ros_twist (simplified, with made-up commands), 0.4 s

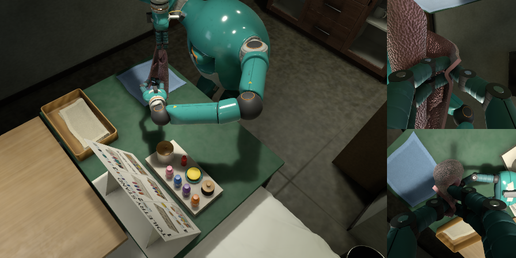R 400 22 357, 0 0 -100, 57 82 0, 0, tips 0 -7 146, 12 3 147, -12 3 146. L 462 13 197, -45 -86 -26, 86 -49 12, 0, tips 0 6 146, 12 -9 147, -12 -10 147. Base. Camera 942 719 1057, -43 -40 -81, -73 68 5

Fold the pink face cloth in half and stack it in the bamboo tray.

right_twist: {linear: {x: 0.000, y: 0.000, z: 0.000}, angular: {x: 0.00, y: 0.00, z: 0.00}}
right_gripper: {position: 0.000}
right_thumb: {thumb_x: 0.000, thumb_y: 0.000, thumb_z: 0.000}
right_index: {index_x: 0.000, index_y: 0.000, index_z: 0.000}
right_middle: {middle_x: 0.000, middle_y: 0.000, middle_z: 0.000}
left_twist: {linear: {x: 0.000, y: 0.000, z: 0.000}, angular: {x: 0.00, y: 0.00, z: 0.00}}
left_gripper: {position: 0.000}
left_thumb: {thumb_x: 0.000, thumb_y: 0.004, thumb_z: 0.000}
left_index: {index_x: 0.000, index_y: 0.006, index_z: -0.001}
left_middle: {middle_x: 0.000, middle_y: 0.013, middle_z: 0.001}
cmd_vel: {linear: {x: 0.000, y: 0.000}, angular: {z: 0.000}}
